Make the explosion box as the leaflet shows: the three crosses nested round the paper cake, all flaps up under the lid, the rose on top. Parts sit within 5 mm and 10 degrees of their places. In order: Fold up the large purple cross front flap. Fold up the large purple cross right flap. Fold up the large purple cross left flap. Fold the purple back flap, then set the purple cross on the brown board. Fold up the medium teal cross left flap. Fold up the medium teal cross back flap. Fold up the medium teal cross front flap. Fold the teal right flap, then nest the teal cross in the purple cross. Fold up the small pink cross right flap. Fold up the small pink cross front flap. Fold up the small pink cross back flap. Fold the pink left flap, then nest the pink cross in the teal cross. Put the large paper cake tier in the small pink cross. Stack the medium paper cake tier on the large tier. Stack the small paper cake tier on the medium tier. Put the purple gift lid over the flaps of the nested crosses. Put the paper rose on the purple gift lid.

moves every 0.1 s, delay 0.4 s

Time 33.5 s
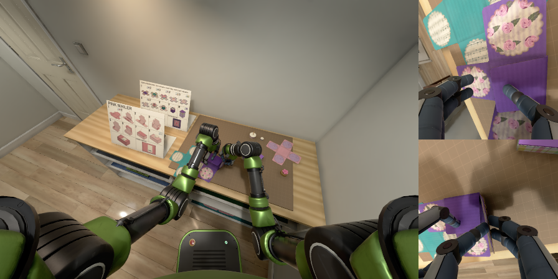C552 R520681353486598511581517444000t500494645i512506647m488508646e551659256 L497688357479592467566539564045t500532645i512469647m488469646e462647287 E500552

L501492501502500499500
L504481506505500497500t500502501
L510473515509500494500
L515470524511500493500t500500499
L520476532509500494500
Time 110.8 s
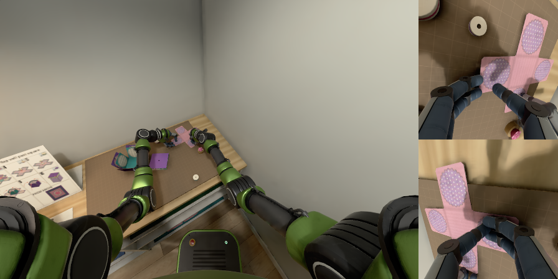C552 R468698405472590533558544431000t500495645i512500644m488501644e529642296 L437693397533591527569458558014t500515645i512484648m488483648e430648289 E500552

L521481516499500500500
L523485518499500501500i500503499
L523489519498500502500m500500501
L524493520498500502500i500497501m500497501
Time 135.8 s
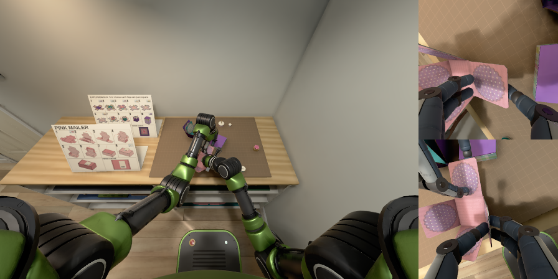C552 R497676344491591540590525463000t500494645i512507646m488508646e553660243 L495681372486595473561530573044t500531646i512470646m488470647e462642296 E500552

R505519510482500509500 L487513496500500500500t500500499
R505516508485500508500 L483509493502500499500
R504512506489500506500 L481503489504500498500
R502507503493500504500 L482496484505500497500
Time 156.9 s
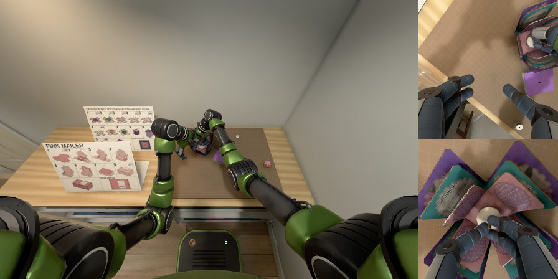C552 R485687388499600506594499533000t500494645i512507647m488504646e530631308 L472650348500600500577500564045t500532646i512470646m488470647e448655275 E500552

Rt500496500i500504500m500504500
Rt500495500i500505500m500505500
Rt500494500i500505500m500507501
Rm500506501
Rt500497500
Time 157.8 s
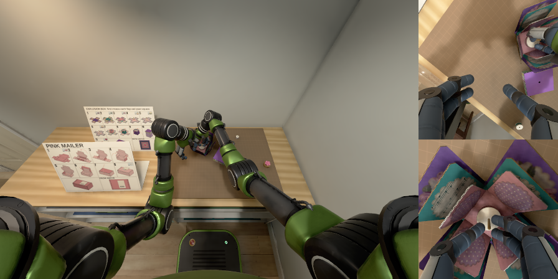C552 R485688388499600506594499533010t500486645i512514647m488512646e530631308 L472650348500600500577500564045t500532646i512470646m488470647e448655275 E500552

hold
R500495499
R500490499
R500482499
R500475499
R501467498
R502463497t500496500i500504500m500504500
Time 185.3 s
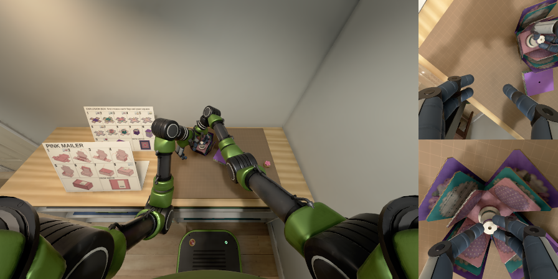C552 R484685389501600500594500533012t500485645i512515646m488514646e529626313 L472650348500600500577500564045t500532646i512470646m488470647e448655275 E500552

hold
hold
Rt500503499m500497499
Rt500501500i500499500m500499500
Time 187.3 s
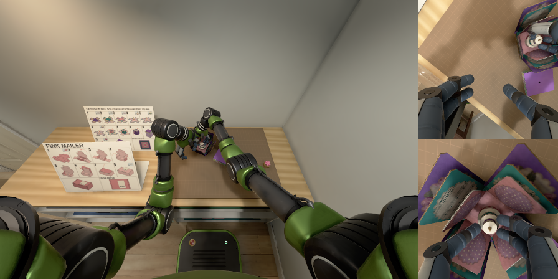C552 R485687389501600500594500533024t500480645i512521647m488520646e529626313 L472650348500600500577500564045t500532646i512470646m488470647e448655275 E500552

R516481492501509503500 L492511532502495499500t500494499
R524491488502515505500m500501500 L487517549504491498500t500498499i500501500m500501499
R530494485502521507500 L483519559505489498500t500495499i500503500m500503499
R533495484502525509500 L480520564507487497500t500499500m500502500
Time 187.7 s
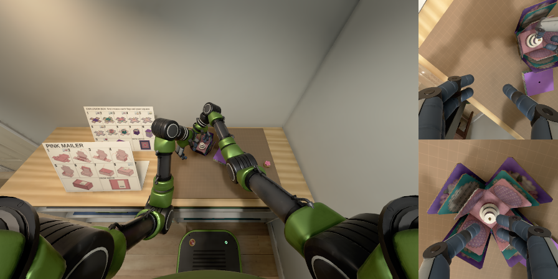C552 R484677389500600500594500533025t500478645i512521647m488521646e529626313 L472651348500600500577500564043t500531646i512470646m488471647e448655275 E500552

R533495484502528510500 L479520565507485496500t500497500m500503500
R530497485501529511500 L480522565508484495500t500501500i500499500m500499500
R526499487500529511500 L483524565507484495500i500501500m500500501
R522503490499527511500 L488528565507485496500m500500501
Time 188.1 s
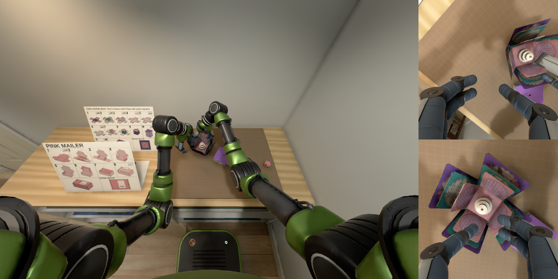C552 R491672386495600502598504519030t500476645i512522647m488523647e534634306 L468655362502600503571496570033t500525645i512475646m488475646e447653280 E500552

R517507492499525510500 L493531563506486496500i500501500
R511511494499520509500 L498531556506488496500m500500499
R507512496499515507500 L500529544505491497500m500500499
R503509497500509504500 L501519527
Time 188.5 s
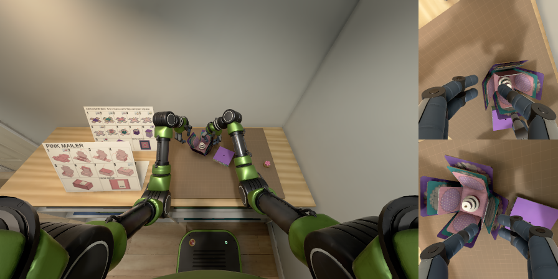C552 R501671381485599507598516486030t500476645i512523647m488523647e543645294 L461663384506599511558488581030t500524645i512476646m488477646e444650287 E500552

hold
hold
hold
hold
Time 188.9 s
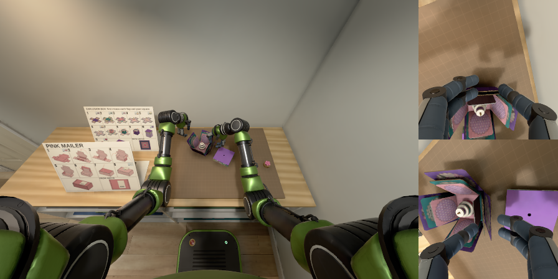C552 R505675379476597510589526462030t500476645i512523647m488523647e546651285 L460673404508598517545481587030t500524645i512477646m488477646e444645295 E500552

L500500499500499500500
R499498500 L499500499500499499500
R497499501 L498501499
R493505502 L502508497
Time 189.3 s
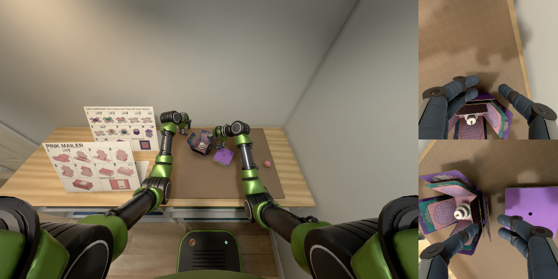C552 R506676379475596512587528459030t500476645i512523647m488523647e547652283 L460676407508598519543480588030t500524645i512477646m488477646e444644297 E500552

R490513503 L506514495
R489516504 L511517494
R488514505 L512513493
R487505506 L514505493
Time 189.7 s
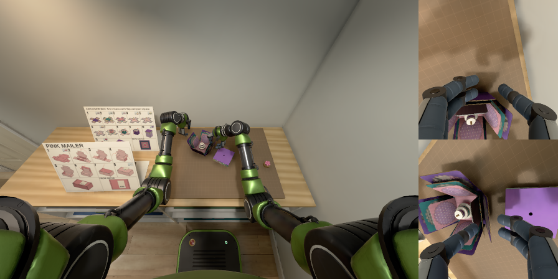C552 R505676380475596512587527459030t500476645i512523647m488523647e546651283 L460676407509598519542479588030t500524645i512477646m488477646e444644296 E500552

R485498506 L516497491
R483493507 L518492490
R481492508 L520492490
R483494507 L518494491
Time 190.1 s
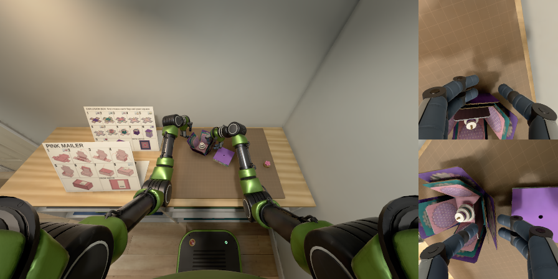C552 R502680381475596511587527459030t500476645i512523647m488523647e545651284 L462681406509598519542479588030t500524645i512477646m488477646e445645295 E500552

R486495506 L514496493
L508498495
L504498497
R502497498 L498497499
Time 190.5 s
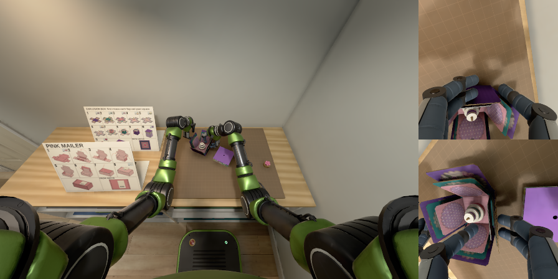C552 R496679384475596511587527459030t500476645i512523647m488523647e543649287 L468680403509598519542479588030t500524645i512477646m488477646e447646292 E500552

R506493496 L495493502
R508484495 L492483503
R508476500500501500500 L493475499
R506476522 L497475482501500500500
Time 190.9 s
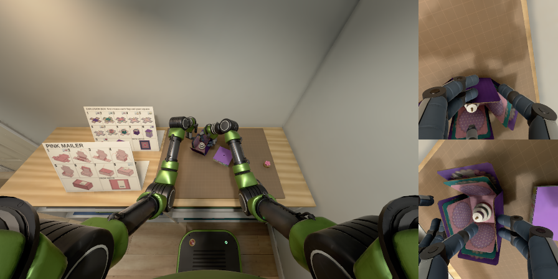C552 R493678385475596511587527459030t500476645i512523647m488523647e542648289 L472679401509598519542479588030t500524645i512477646m488477646e448647291 E500552

R504483547500500499500 L502481463502500499500
R503489567499500498500 L505488448502500499500
R502493572499500497500 L507490444503500498500
R499498563499500496500 L508496447
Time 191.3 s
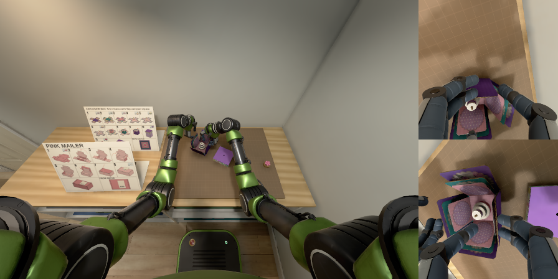C552 R495674385475596512587528458030t500476645i512523647m488523647e542648289 L470675402509598519542479588030t500524645i512477646m488477646e448646293 E500552

R496505549499500496500 L510503453503500499500
R493513532 L513512460502500499500
R491519519500500498500 L515518467502500499500
R492523506 L512522481
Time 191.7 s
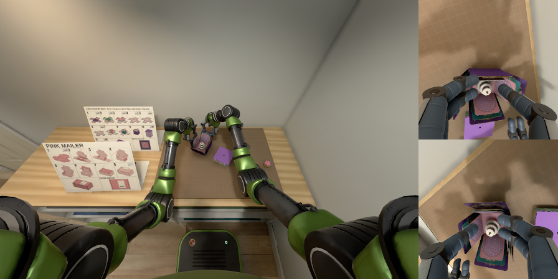C552 R496670403477597510587525458030t500476645i512523647m488523647e540636306 L471669388510597521542476588030t500524645i512477646m488477646e447652281 E500552

R493523496 L509524494
R494520490 L506521505
R494515487 L506516509
R494505485 L506507511
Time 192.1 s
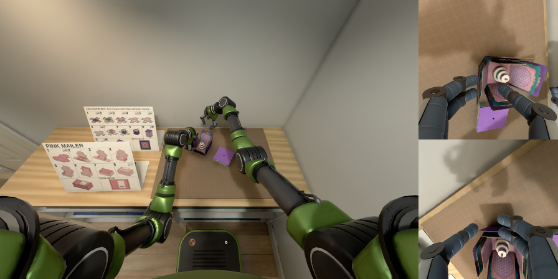C552 R494673417480598509588522458030t500476645i512523647m488523647e537620320 L475672374512596524541473587030t500524645i512477646m488477646e446657267 E500552

R493497483 L506500511
R492493480 L507495512
R491492479 L507494514
R492494482 L507495512
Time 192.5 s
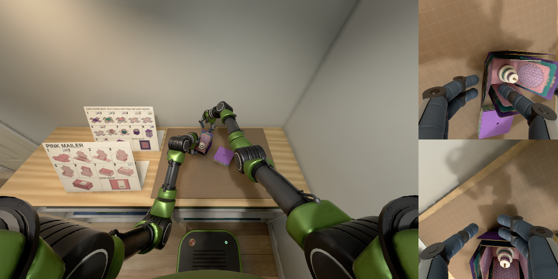C552 R492681416481598509588521458030t500476645i512523647m488523647e536621319 L477679374512596525541473587030t500524645i512477646m488477646e446658264 E500552

R494496487 L505496510
R497498492 L503498505
R499498496
R501497500 L499497497
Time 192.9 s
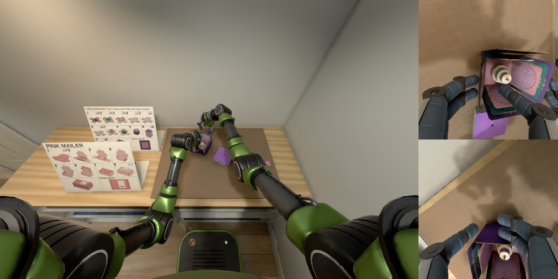C552 R489680410481598509588521458030t500476645i512523647m488523647e536628313 L479679378512596524541473587030t500524645i512477646m488477646e448657269 E500552

R503493504 L497493493
R504483507 L496484491
R504476506 L496476491
R503478504 L498479494
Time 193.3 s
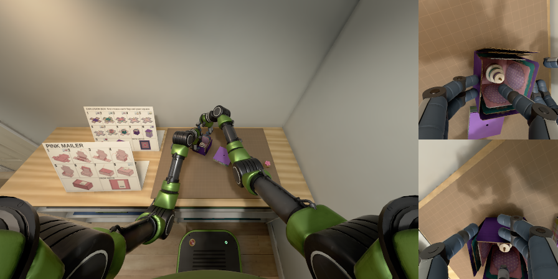C552 R488679407481598509588521458030t500476645i512523647m488523647e535631310 L481679381512596524541473587030t500524645i512477646m488477646e448656271 E500552

L499487496
hold
hold
hold
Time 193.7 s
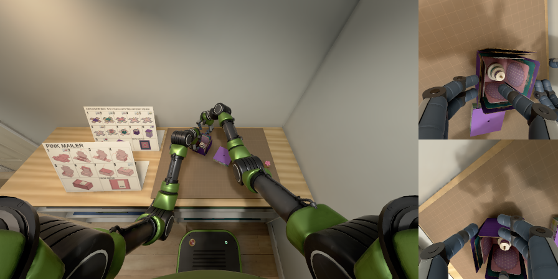C552 R488675409481598509588521458030t500476645i512523647m488523647e536629312 L480675379512596525541473587030t500524645i512477646m488477646e448656271 E500552

R500487499 L515500498497503502500t500509500i500491500m500491500
R500475499 L529502497493507505500t500518500i500482500m500482500
R500460499 L541503497488512508500t500524500i500475500m500476500
R501455499 L544506498485514510500t500526500i500473500m500473500
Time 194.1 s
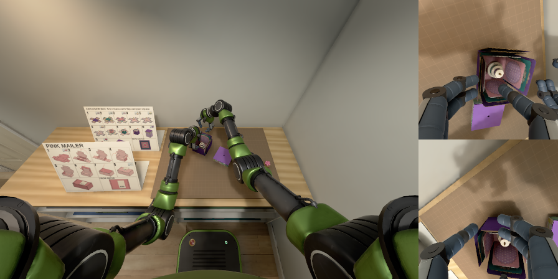C552 R489672410481598509588521458030t500476645i512523647m488523647e536628313 L479671378512596525541473587030t500524645i512477646m488477646e448656271 E500552

R501455499 L542511500485514509500t500527500i500476500m500476500
R500462499 L536517501487512508500t500524500i500481500m500480500
R500476499 L523515501492508505500i500486500m500486500
L512508500496504502500i500490500m500490500
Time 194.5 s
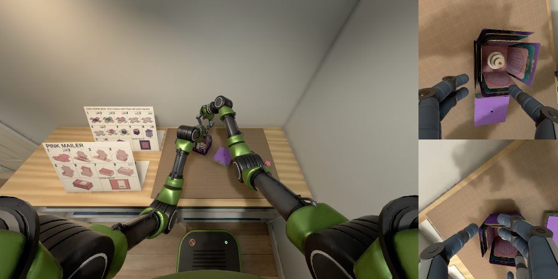C552 R489663410481598509588521458030t500476645i512523647m488523647e536627314 L488673378508599515550483585069t500544645i512457647m488458647e451654276 E500552

hold
R499498498
hold
hold
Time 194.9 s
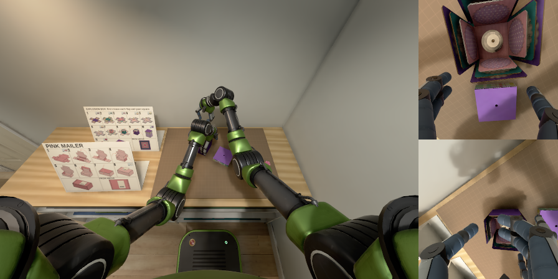C552 R489652410481598509588521458030t500476645i512523647m488523647e535625315 L499678378500600501561500579121t500571646i512433647m488433647e458649286 E500552

B499497502
B497487507
B495472515
R504498498500500500500 B493457522
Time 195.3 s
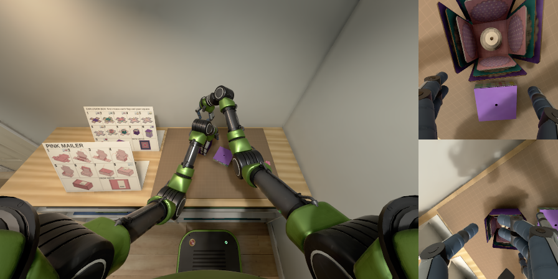C552 R489652410481598509588521458030t500476645i512523647m488523647e535624316 L500678378500600500562500579126t500572645i512429647m488429647e459648287 E500552

B491447528
B489440531
B489438532
B490441530
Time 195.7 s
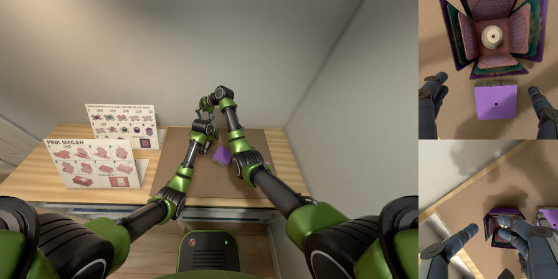C552 R490652409481598509588521458030t500476645i512523647m488523647e536624315 L501678378501600500562499579126t500572645i512429647m488429647e460648287 E500552

B492449527
B493460522
B495473515
B498487507
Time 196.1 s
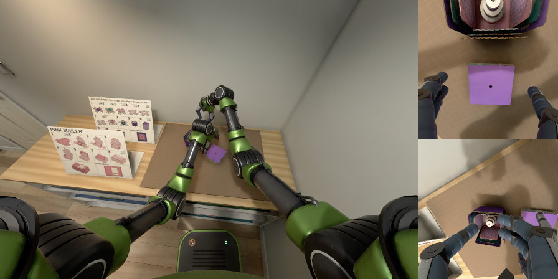C552 R488651410481598509588521458030t500476645i512523647m488523647e532624317 L499678378500600500562500579126t500572645i512429647m488429647e455648288 E500552

hold
hold
hold
hold
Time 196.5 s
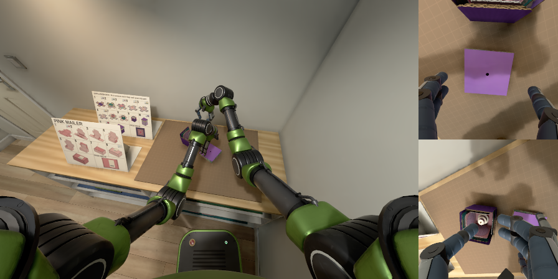C552 R488652410481598509588521458030t500476645i512523647m488523647e532624316 L498678378500600500562500579126t500572645i512429647m488429647e456648287 E500552

hold
hold
hold
hold
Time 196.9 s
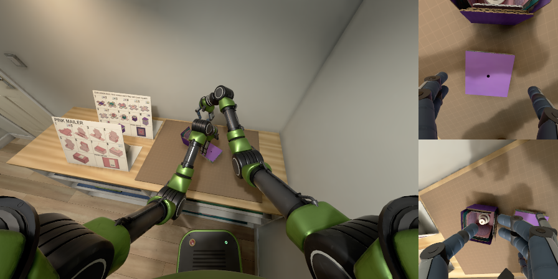C552 R489652410481598509588521458030t500476645i512523647m488523647e536624316 L500678378500600500562500579126t500572645i512429647m488429647e460648286 E500552

hold
L499499499
hold
hold
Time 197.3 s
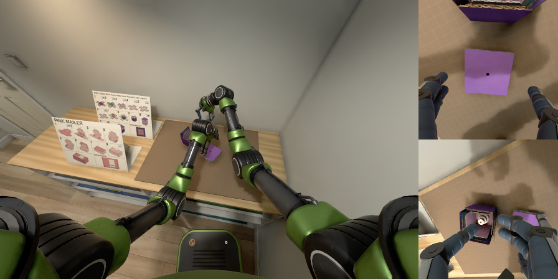C552 R489652410481598509588521458030t500476645i512523647m488523647e534624316 L499678378500600500562500579126t500572645i512429647m488429647e458648287 E500552

L501505499
L501511499
L501519498
L500523498
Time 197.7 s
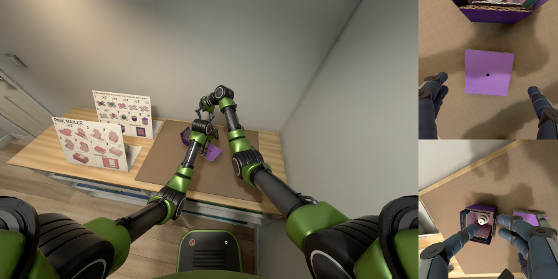C552 R489652410481598509588521458030t500476645i512523647m488523647e535624316 L499678378500600500562500579126t500572645i512429647m488429647e459648287 E500552

L501524498
L501523498
L501523498
L500524499
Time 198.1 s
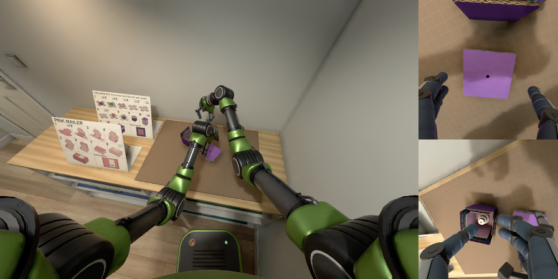C552 R489652410481598509588521458030t500476645i512523647m488523647e535624316 L500682378500600500562500579126t500572645i512429647m488429647e459649286 E500552

L499522499
L499518499
L500512499
L500507499
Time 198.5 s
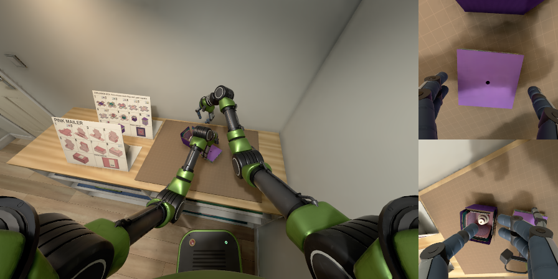C552 R489652410481598509588521458030t500476645i512523647m488523647e535624316 L500690377500600500562500579126t500572645i512429647m488429647e458650284 E500552

hold
hold
hold
Lt500495500i500504500m500504500
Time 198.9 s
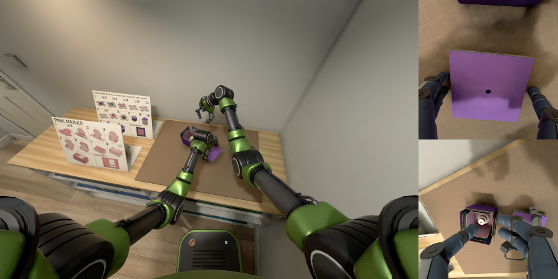C552 R489652410481598509588521458030t500476645i512523647m488523647e535624316 L500696377500600500562500579126t500572645i512429647m488429647e458650283 E500552

hold
Lt500495500i500503499m500504499
Lt500496500i500503499m500503499
Lt500495500i500504500m500504500
Lt500496500i500505500m500505500
Lt500496500i500505500m500505500
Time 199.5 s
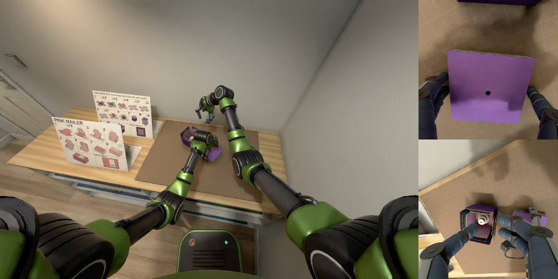C552 R489652410481598509588521458030t500476645i512523647m488523647e535624316 L500697378500600500562500579119t500568646i512433647m488433647e457650283 E500552

Lt500496500i500504500m500505500
Lt500501500i500505500m500505500
Lt500498500i500501500m500502500
Lt500494501i500503501m500503501
Lt500489501i500505501m500505501
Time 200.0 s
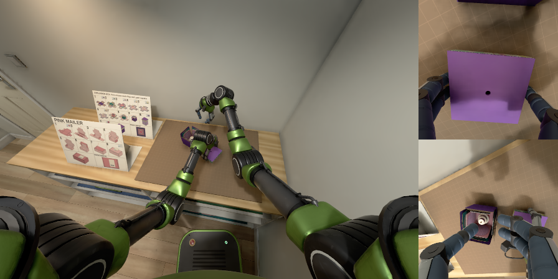C552 R489652410481598509588521458030t500476645i512523647m488523647e535624316 L500697378500600500562500579105t500562646i512439647m488439647e457650283 E500552

Li500506501m500507501
Lt500490501i500508501m500509501
Li500509501
hold
Lm500509501
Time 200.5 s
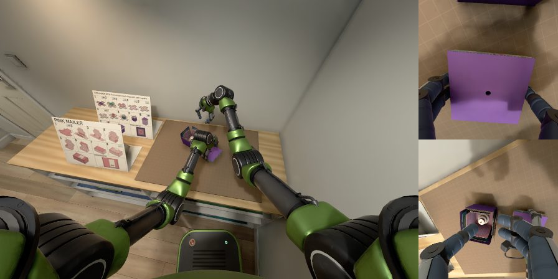C552 R489652410481598509588521458030t500476645i512523647m488523647e535624316 L500697378500600500562500579103t500560646i512440647m488440647e457650283 E500552

hold
L500498499
L500495499
R505499498t500496500i500504500m500504500 L499489500
R527501494504498500500t500487500i500513500m500513500 L496475504499500500500
R554503489508495499500t500486500i500515500m500515500 L492461508498499500500
R579507477513492498500m500511500 L488450514497499500500
R587510463517489497500 L486446517496499500500
R573515444521487495500 L483448520495499499500
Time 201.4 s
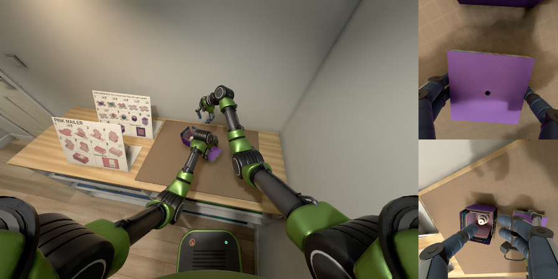C552 R490652410481598509588521458034t500474645i512525647m488525647e535624316 L500695378500600500562500579102t500559645i512440647m488441647e458650283 E500552

R547518430525486494500 L481454521494499499500
R506522421527485492500 L476464523494499499500
R470527422528485490500 L472474526494499499500
R435535435528485488500 L466484530494499499500
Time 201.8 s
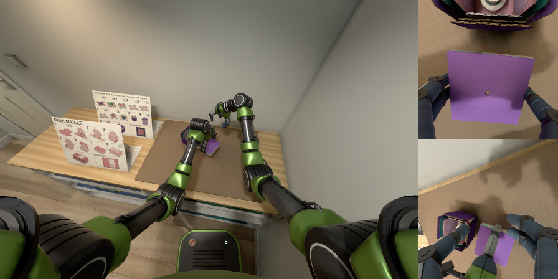C552 R514654402482596523592525470059t500462645i512538647m488537647e545636307 L496679382500600497561502579102t500559645i512440647m488441647e458647289 E500552

R414543455528486488500 L461492533494499499500
R405551483526487488500 L456499536495499500500
R406556508523489489500 L454503537495499500500
R419555529519492491500 L457507534496499500500
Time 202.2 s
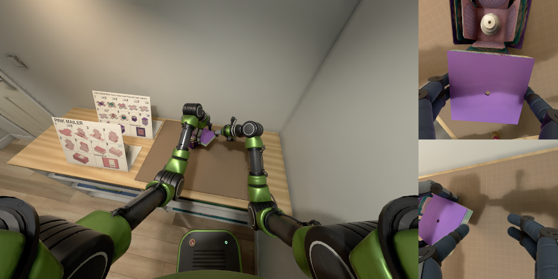C552 R516662378484586549597522493059t500461645i512538647m488538647e550654277 L488668391502599490560507580102t500559645i512440647m488441647e457639301 E500552

R435548538515494493500 L463508528
R459532530510496496500 L476506517499499500500
hold
hold
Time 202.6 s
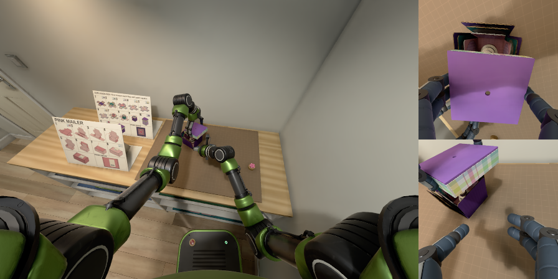C552 R486679374487571570599507511059t500461645i512538647m488538647e546659259 L474667403502599483559512580102t500559645i512440647m488441647e452629313 E500552

hold
hold
hold
hold
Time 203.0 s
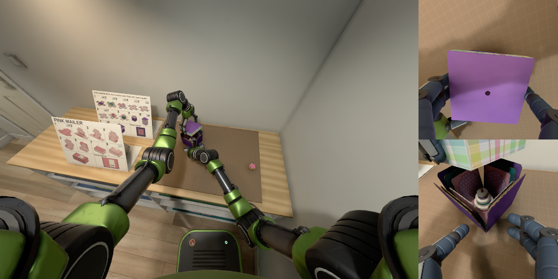C552 R473689382488563577599500516059t500461645i512538647m488538647e540656266 L466670408503598481558514580102t500559645i512440647m488441647e448622319 E500552

hold
R501500501
hold
hold
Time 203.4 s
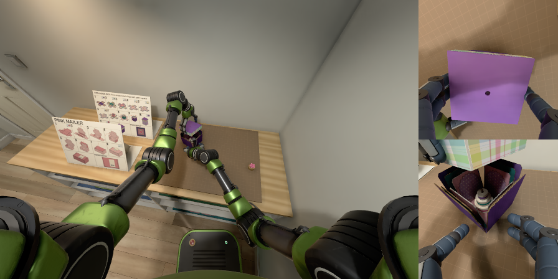C552 R472689383487563577599500516059t500461645i512538647m488538647e539656267 L466669409503598481558514580102t500559645i512440647m488441647e448622319 E500552

L500499499
hold
hold
hold
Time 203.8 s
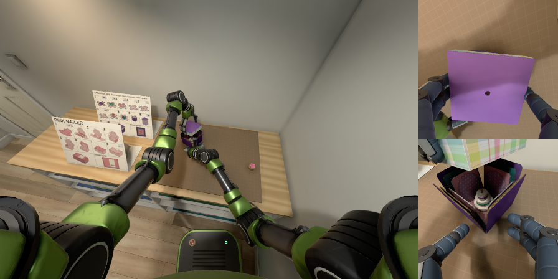C552 R473689384487563577599500516059t500461645i512538647m488538647e539656268 L466669409503598481558514580102t500559645i512440647m488441647e448622319 E500552

R500499500 L500500499
R500498502500499500500 L500502500501499499500
R500498504 L500504501
R500498505501498500500 L500506501
R499499505 L500506500500499500500
R498499505 L500506500
R498499505500500500500 L500505497
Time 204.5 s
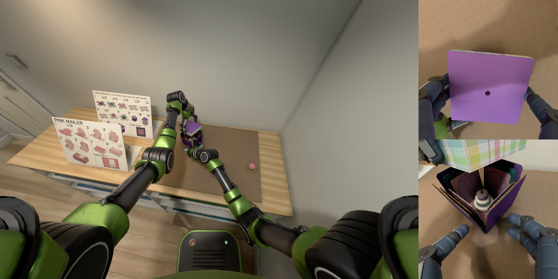C552 R473689384487563576599500517059t500461645i512538647m488538647e539656268 L466670409503598482558513580102t500559645i512440647m488441647e448622319 E500552

R499499504 L501503495
L501501492
R500499502 L502500491
R500499502 L502499491
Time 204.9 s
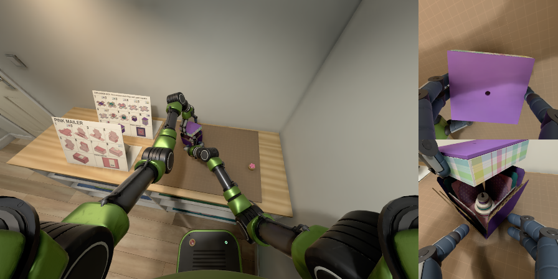C552 R472689386486563577598500518059t500461645i512538647m488538647e538656270 L466672410504598482557513581102t500559645i512440647m488441647e448622319 E500552

R500499502 L502499491
R500499502 L502499492
R499499502 L502500491
R499499503 L502499491
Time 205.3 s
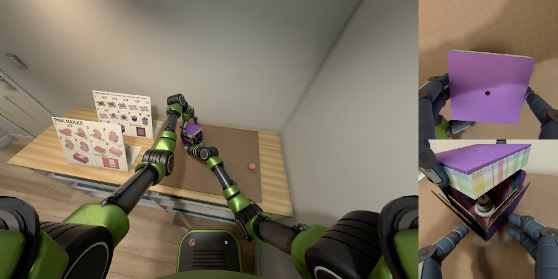C552 R472689387486563577598500518059t500461645i512538647m488538647e538655271 L466673407504598482557513581102t500559645i512440647m488441647e448624317 E500552

R499499503 L502498491
L502499491
R500499502 L502499492
R500499502 L502499492
